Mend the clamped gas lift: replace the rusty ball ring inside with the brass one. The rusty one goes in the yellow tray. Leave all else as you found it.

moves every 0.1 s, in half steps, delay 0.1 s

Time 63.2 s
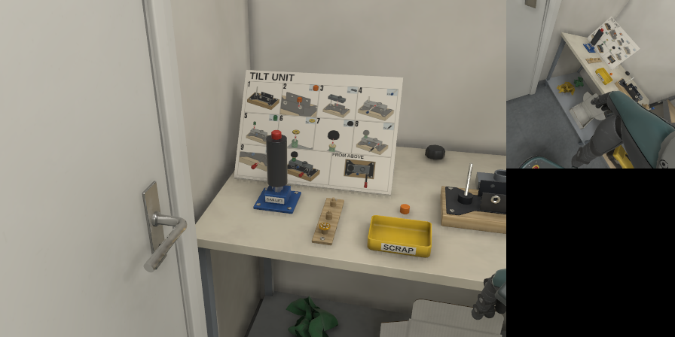C527 R571624363501600499484501599096t515488623i521606624m504606625r487607622l472604602e648617332

hold
B502502500
B507507500
B514515500
R496502502 B522523500
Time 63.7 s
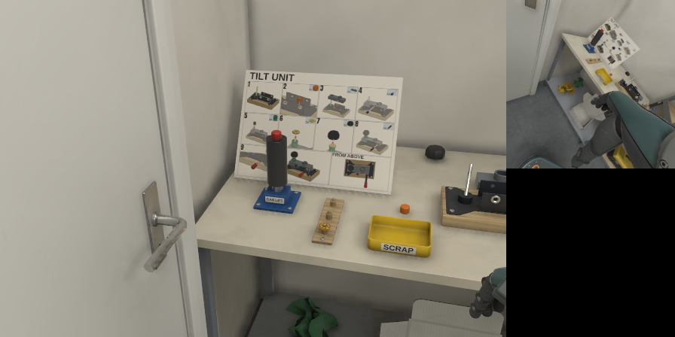C527 R570623364500600499484501599096t515488623i521606624m504606625r487607622l472604602e647617333

B529531500
B535537499
B540541499
B544545499
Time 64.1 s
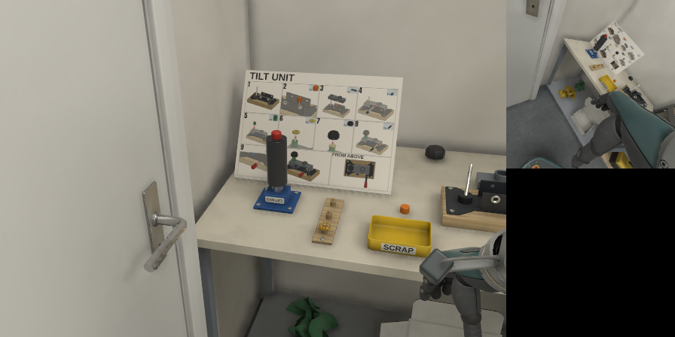C527 R552624377500600499485501599096t515488623i521606624m504606625r487607622l472604602e628617345

B547548500
B548550500
B548550500
R498500499 B548550499
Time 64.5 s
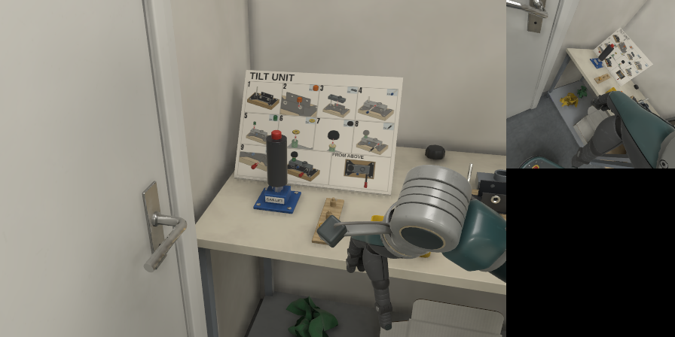C527 R532624392501600499485501599096t515488623i521606624m504606625r487607622l472604602e611617358

B546548499
B544545499
B539541500
B535537500
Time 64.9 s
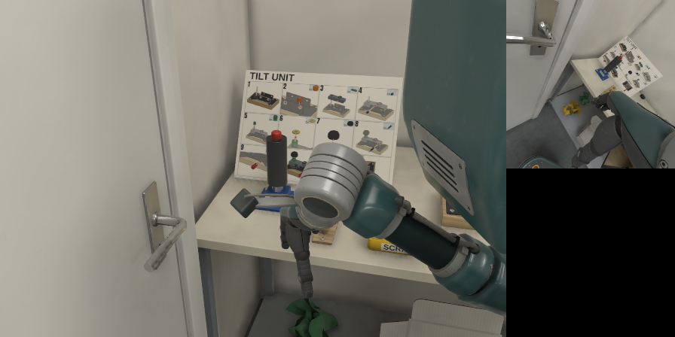C527 R509624408501600499485501599096t515488623i521606624m504606625r487607622l472604602e588617374

B529531500
B523524499
B516516500
B508508500
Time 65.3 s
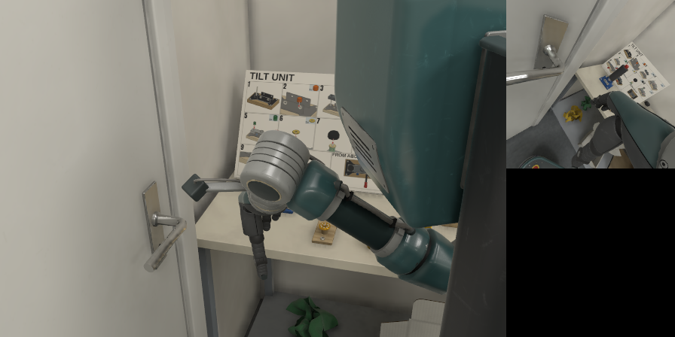C527 R494624418501600499485501599096t515488623i521606624m504606625r487607622l472604602e571617386

hold
hold
hold
hold
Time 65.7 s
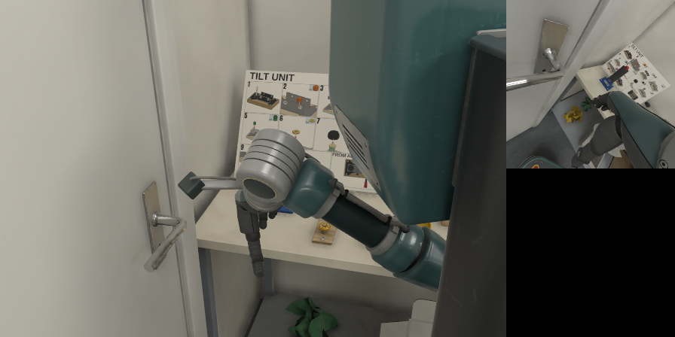C527 R494624418501600499485501599096t515488623i521606624m504606625r487607622l472604602e570617386

hold
hold
hold
hold
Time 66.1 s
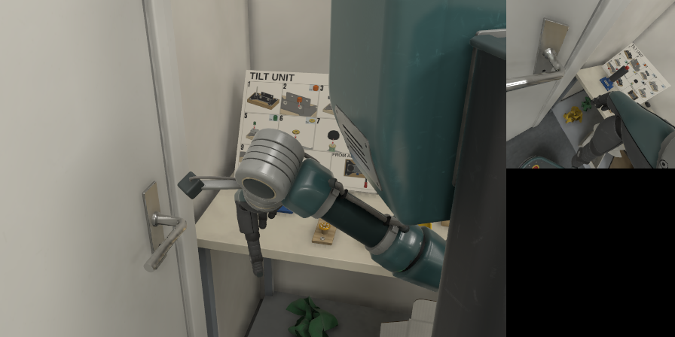C527 R494624418501600499485501599096t515488623i521606624m504606625r487607622l472604602e570617386

hold
Ri499500500m500493500r500499500
Ri497500500m500467494r500480501l501492504
Ri495500500m501445473r501448487l503463506
Rm502451457r502438457l507439486
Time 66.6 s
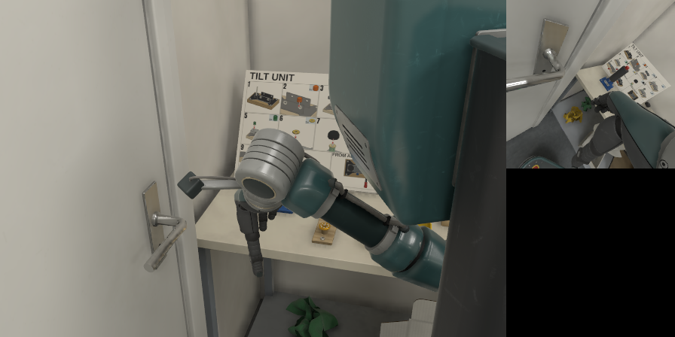C527 R494624418501600499485501599091t515488623i519606624m504582622r487592623l473598605e570617387

Ri497500500m502474462r502460448l506448460
Rr502488462l504475456
Rm501497492r501499488l500497475
Rm500499494r500500498l500500492
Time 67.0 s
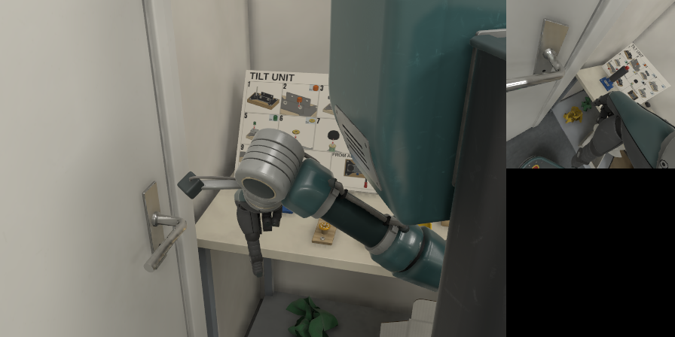C527 R494624418501600499485501599071t515488623i515605624m506543578r490540569l479538565e570617387

R501500503t500502501i500493502m500500496r500500497l500501495
R508498521t500508501i500488501e507502538
R519494545t500512501i500485498e519500576
R536490570502500501500t500513501i500489494e534496607
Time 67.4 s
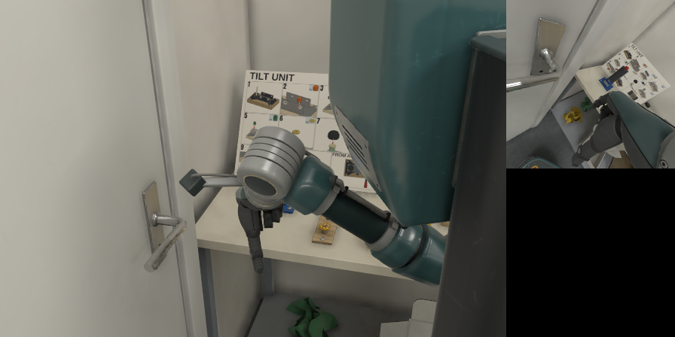C527 R495623421501600499485501599062t515492624i515595626m506543574r490540566l478539560e570617389

R548486585i500489487e550488619
R551486596i501489485e554482610
R549484599503500499500t500501497i501490489e548482578
R538484602t500505493i500497495e539484555
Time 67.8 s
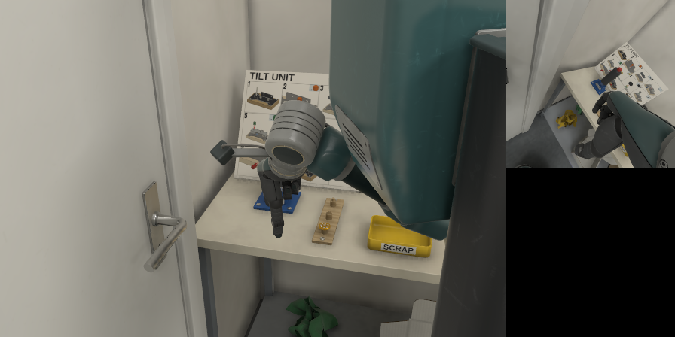C527 R504621440500600500485500599042t515503625i516578610m506543574r490540566l478539560e580615412

R528484603t500511485i500497499e528484549
R517486608502500501500t500511484i500497500e517480548
R509488610t500510488e510478549
R502486610504500500500t500501501i501497499
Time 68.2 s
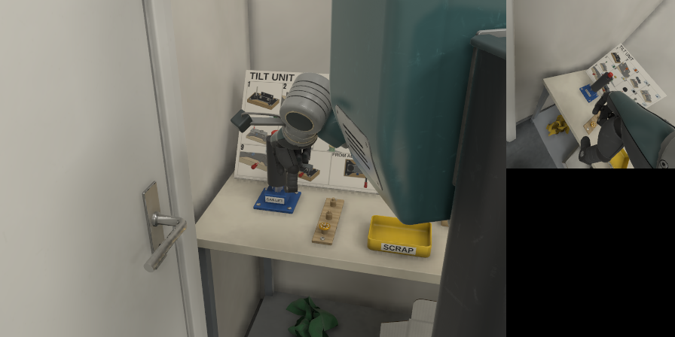C527 R510618465500600501485499599026t516517608i517573608m506543574r490540566l478539560e586610426

R497486609t501511498i502487495m500500497r500501498l501500498
R493486609t501503498i500499500m500501500r500501500l501500500
R491488608t501512494i501492498m500500499r500500499l500500499
R491488608504500500500t500498499i499507502m500500501r500500501l500500501e487462551
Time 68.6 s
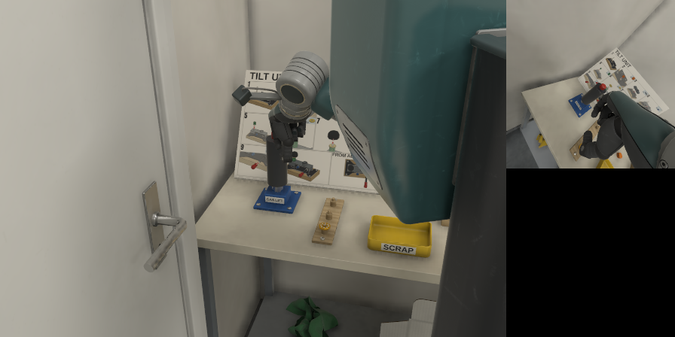C527 R509615489500600502485498599015t517525606i518566606m506544573r490541565l479539559e583604436

R494490610i499506502m500500501
R498492612504502500500
R500494609
R503498604504500500500
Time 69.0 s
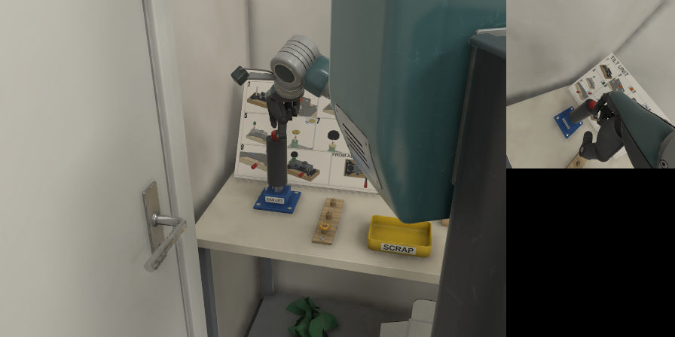C527 R508614510500600503485497599021t516522606i517572608m506544574r490541566l479539560e581597443

R506502596
R508510574
R505516548
R502512523
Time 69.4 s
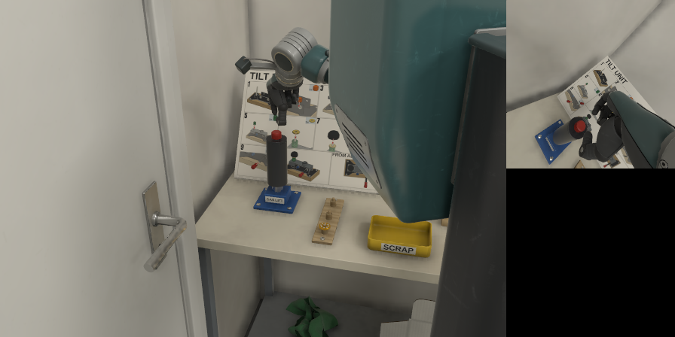C527 R510616529499600504485496599021t517522606i517572608m506544574r490541566l479539560e577589451

hold
R498500496502500501500
hold
R499500497
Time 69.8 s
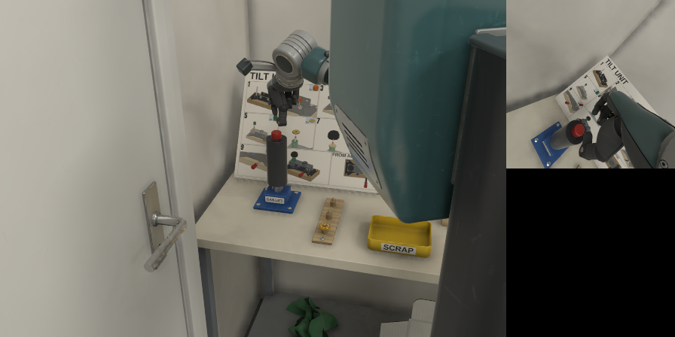C527 R510617530499600505485495599021t517522606i517572608m506544574r490541566l479539560e577588451

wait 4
R498498496
R497498493
hold
hold
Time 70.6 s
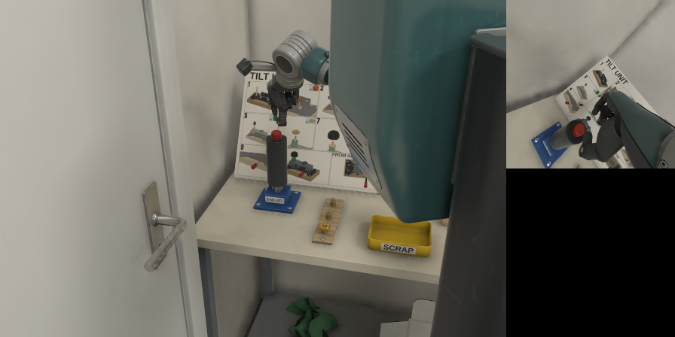C527 R510616530499600505485495599021t517522606i517572608m506544574r490541566l479539560e577589451

hold
R499502497
R498506496
R499510494
R498510492
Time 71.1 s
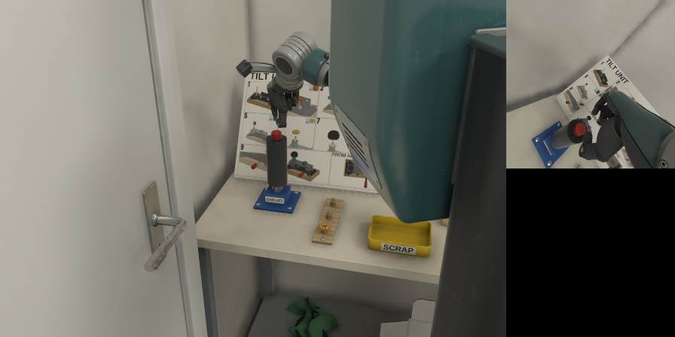C527 R510617530499600505485495599021t517522606i517572608m506544574r490541566l479539560e577589451

R498510492
R498510492
R499510494
R499510494
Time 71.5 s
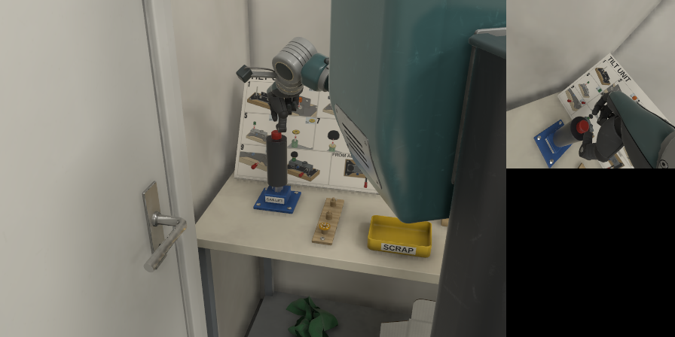C527 R510620528499600505485495599021t517522606i517572608m506544574r490541566l479539560e577590450

R499510494
R498510492
R499510494
R498510496e503498502
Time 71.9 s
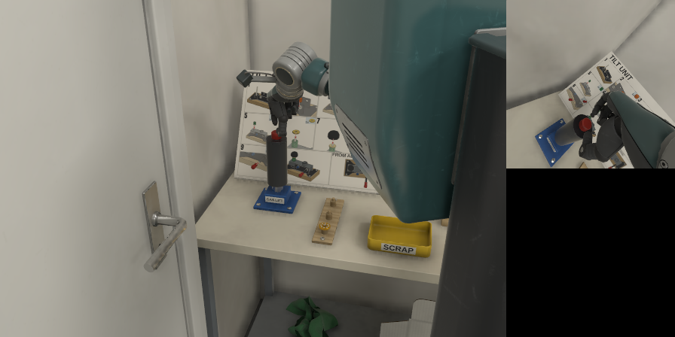C527 R510622528499600505485495599021t517522606i517572608m506544574r490541566l479539560e578591449

R499512497
R499512497
R499512497
R498510499
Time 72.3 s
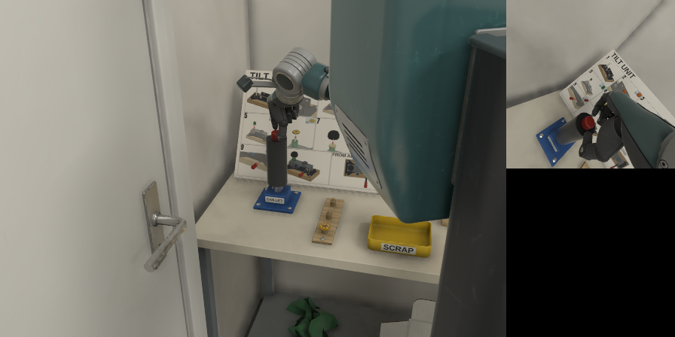C527 R510625528499600505485495599021t517522606i517572608m506544574r490541566l479539560e578592449

R499510497
R499510497
R499510497
R498510499
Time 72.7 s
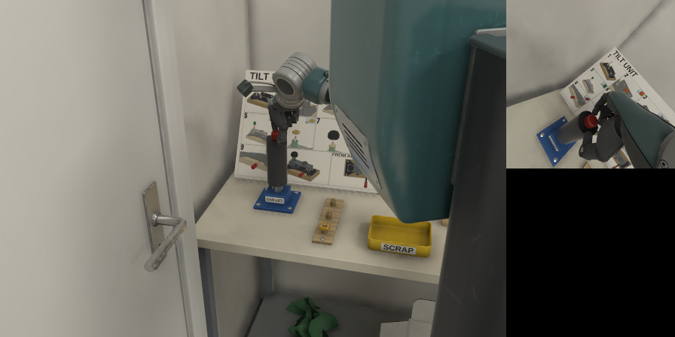C527 R510627528499600505485495599021t517522606i517572608m506544574r490541566l479539560e578592448

R498510499
R499498497
hold
Rt500499501
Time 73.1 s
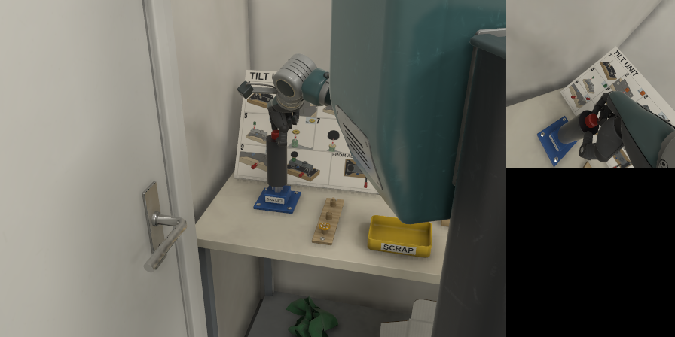C527 R510628528499600505485495599021t516522606i517572608m506544574r490541566l479539560e578592448

hold
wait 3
R499498497t501502500i501497500
Rt501505500i501495500
Ri501495500
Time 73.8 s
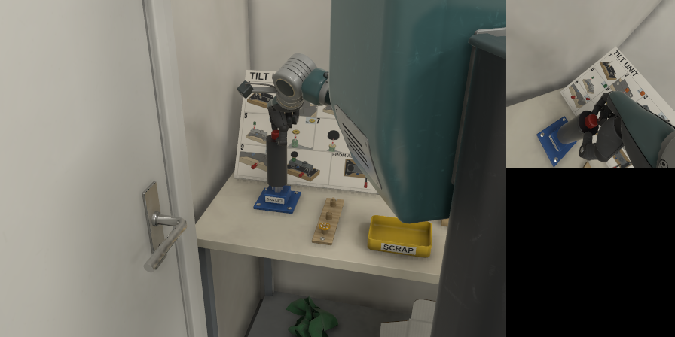C527 R510627528499600505485495599021t516522606i517572608m506544574r490541566l479539560e578592448

Ri500495500
Rt500502500i499500500
R498498496t500502500
Rt500502500i500501499
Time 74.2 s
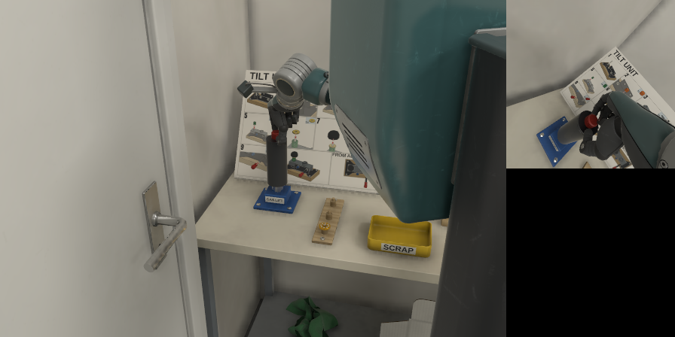C527 R510627528499600505485495599014t517527606i517567608m506544574r490541566l479539560e578592448

Rt500503500
Rt500503500
Rt500503500
hold
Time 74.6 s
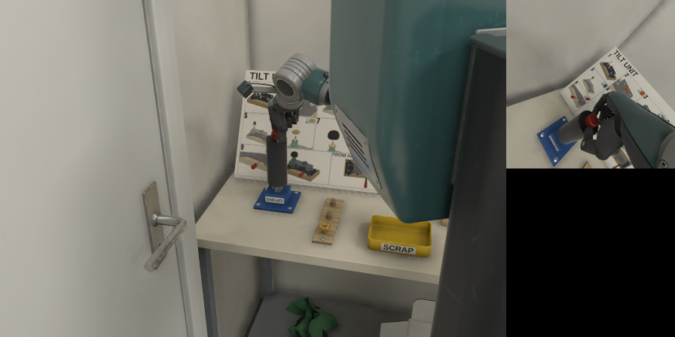C527 R510627527499600505485495599011t517530606i517569608m506544574r490541566l479539560e578592448

hold
Rt500501500
Rt500501500
Rt500498500
Rt501508495i502489495m500500498r500500499l500500499
Rt502519489i504479489m500500497r500500497l500500497
Rt504526483i506474483m500500497
Rt504526484i506475484m500500497r500500497l501500497
Rt503524486i505476486m500500497r500500497
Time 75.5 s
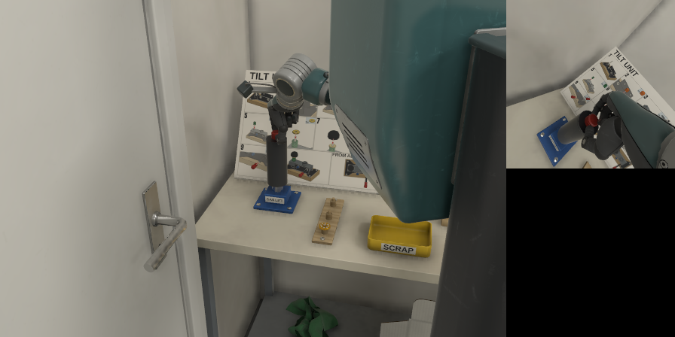C527 R510627528499600505485495599007t517533605i517567607m506544571r490540563l479539557e578592448

Rt504526483i506474483m500500497l501501498
Ri506473482m500500497r500500497l500501498
Rt503524484i505475484m500500497l500500498
R498498499t503526482i506473482m500500497r500501497l500500498
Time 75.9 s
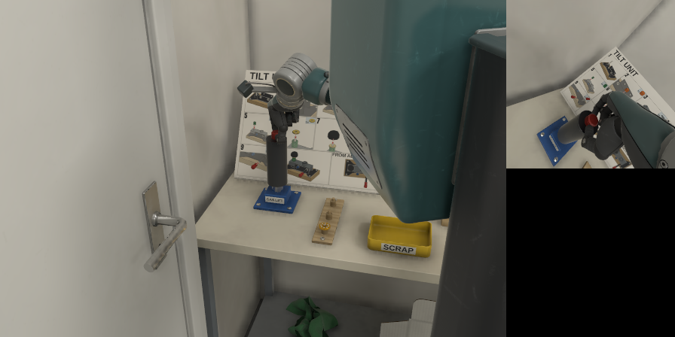C527 R510627527499600505485495599007t518534606i518567608m506544567r491540559l479540554e578592448

R497494498t503524483i506474483m500500497l500501498
R497490498t502522486i504477486m500500497r499501498l500501498
R498486499t502522485i505476485m500501498r499501498
R497480498t503525482i506474482l500501499
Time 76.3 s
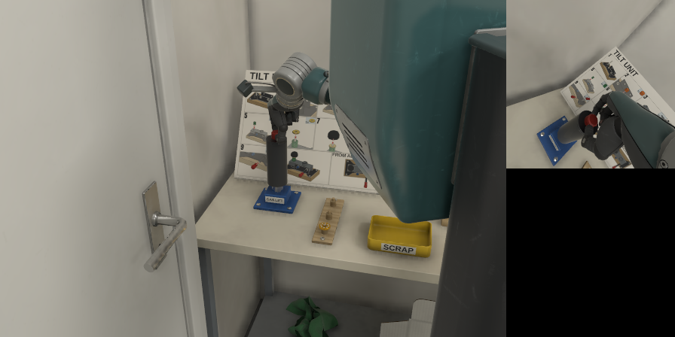C527 R510627528499600504485496599007t519533607i518566608m506544563r490542557l479541551e578592448

R497474498t503526481i506473481r500501499
R498476496t503527480r500501499
R499494497t503525482i506475483
Rt502521486i505479487m500501499r500501499l500500499
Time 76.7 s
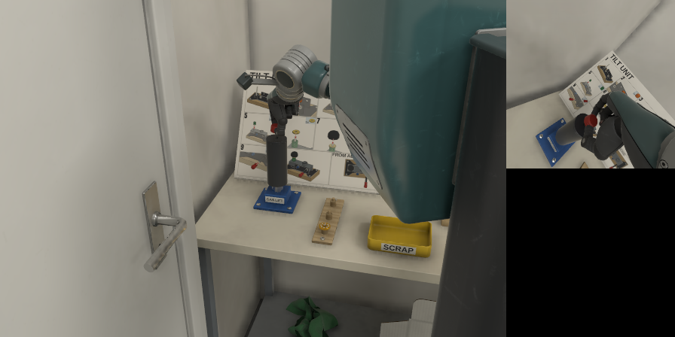C527 R510623528499600505485495599007t519533607i517566608m506545563r490543556l478542551e578591449

Rt501517489i504482490m500501498l500501499
Rt500515491i503485492m500500499l500500499
R500498496t500513492i502486492
R499494497t499509495i499490495
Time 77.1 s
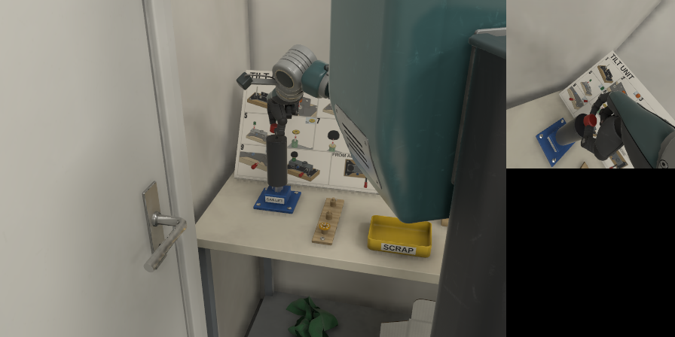C527 R510623528499600505485495599008t518533606i518566608m506545561r490543555l478542550e578591449

R499488494t499506496i501493496l500500501
R499482478t500505497i501494497m500500501
R501480458i501495497
R502496433t500505498i501496498r500500501
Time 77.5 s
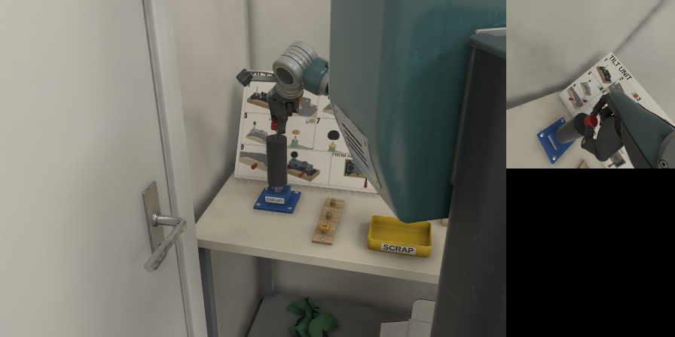C527 R510620525499600505485495599008t518532606i518565607m506545562r490543555l477542550e579592448

R503514417l501500500
R503542412t500506497i501495498
R502560418t500507497i501494498e527540453
R502578430t501508497i501493497
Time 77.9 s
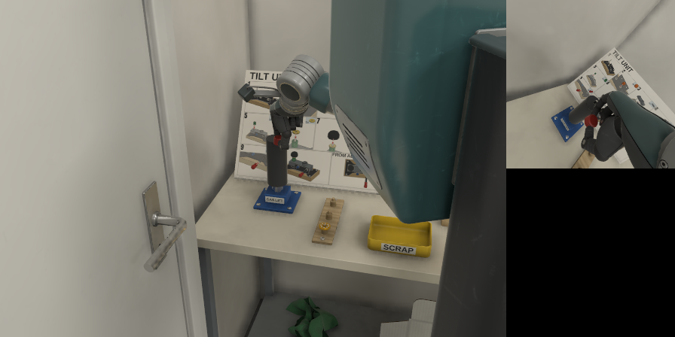C527 R511625509499600505485495599008t517532606i518566607m506545562r490543556l478542551e583600441

R500586443
R500594455i501492497
R500596467t500508497
R499600476t500505499i501496499
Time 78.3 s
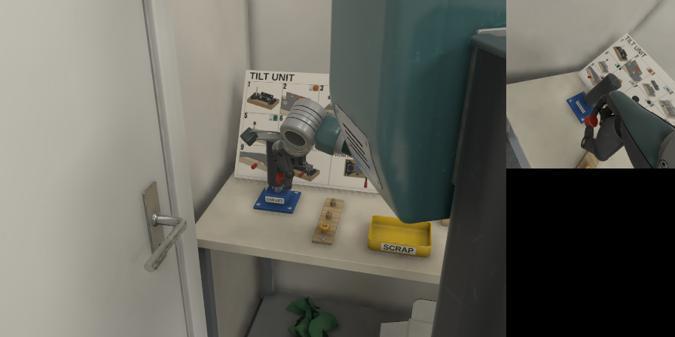C527 R511643498499600505485495599008t518532606i518566607m506545562r490543556l478542551e588607430

R499598483t500504499e502512478
R498586489t500504498
R500570496t500506497i500494498
R499550497t501507497i501493498
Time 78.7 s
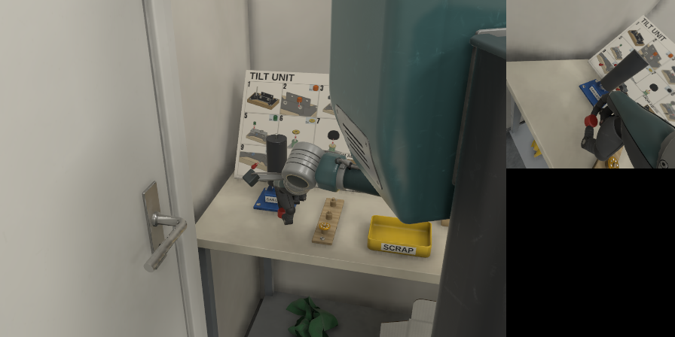C527 R511663495499600505485495599008t517532606i518566607m506545562r490543556l478542551e588610425

R499536497i501493497
R498526496
R499520497t500507497
R498510499
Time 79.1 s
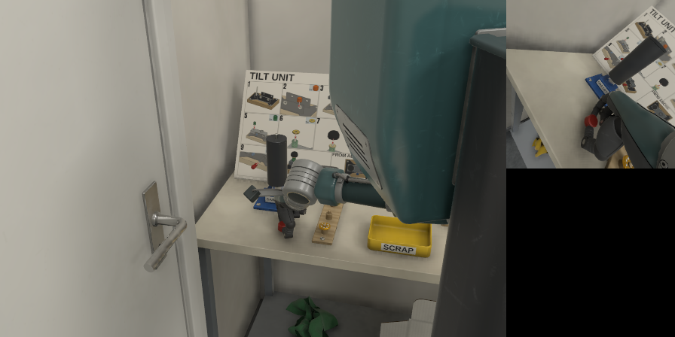C527 R511671495499600505485495599008t518532606i517566607m506545562r490543556l478542551e586611423

R498504499
hold
Ri501494498
Rt501505498i501495498
Rt500502499i500498499
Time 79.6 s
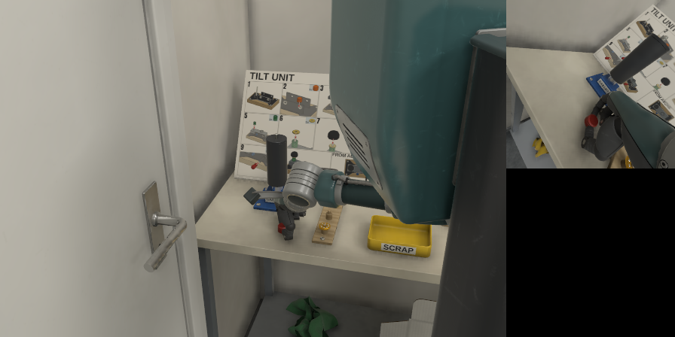C527 R511671495499600505485495599008t517532606i517566607m506545562r490543556l478542551e586611423

Rt500499500i500501500
Rt500498500i500501500
Ri500502500
Rt500497501i500502500
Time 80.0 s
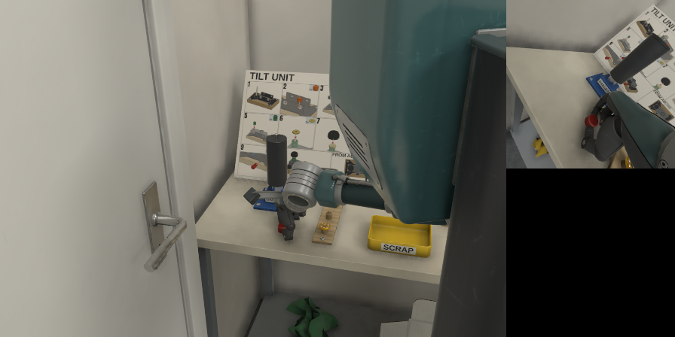C527 R511671495499600505485495599010t517531605i517567607m506545562r490543556l478542551e586611423

Rt499492501i499506500m500499502r500499501l500499501
Rt499489501m500499505r500500503l501497503
R499500497t499489501i499502500m500500506r500498506l500499504
Rt500491501m500500506r500499503l501498504
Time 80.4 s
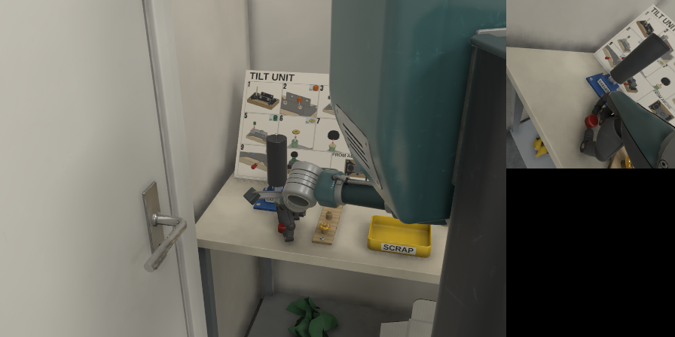C527 R511671495499600505485495599018t517525605i517573607m506544565r490543557l478541552e586611423

R499500497t500491501i500503500m500500506r500497504l501499505
R499496497t500491500m500499505r500498504
R499488497t500492500i500504500l500500503
R499472497t499488505i499508506
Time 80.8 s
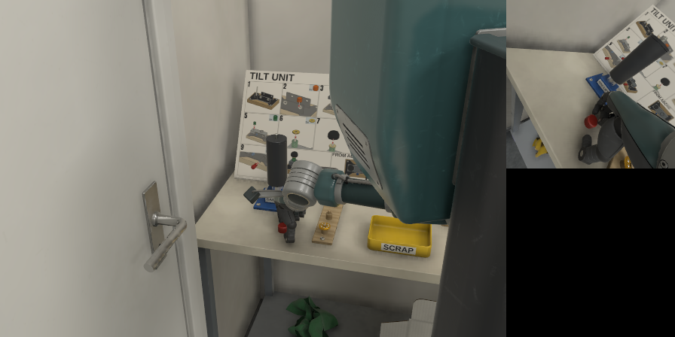C527 R511670495499600505485495599030t516514607i516576607m506544573r490539564l479539558e586611424

R499456497t499490512i499512515r500501501l500500501
R499448497t501494514i499511515r500501501
R498452499t500500509e509494513
R498470499
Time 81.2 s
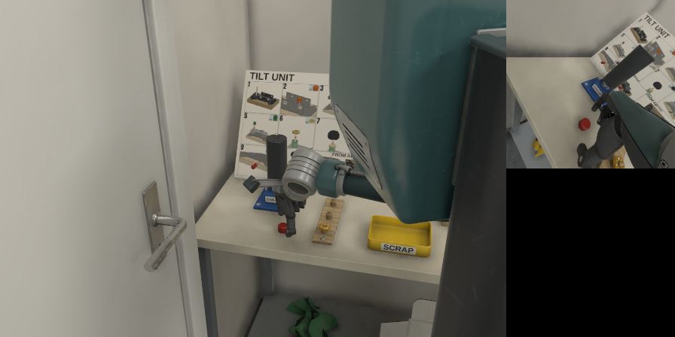C527 R511662495499600505485495599048t516503621i515590623m506544574r490540565l479539559e588610424

R498488499t499501501
Rt499499501
R498498499
hold
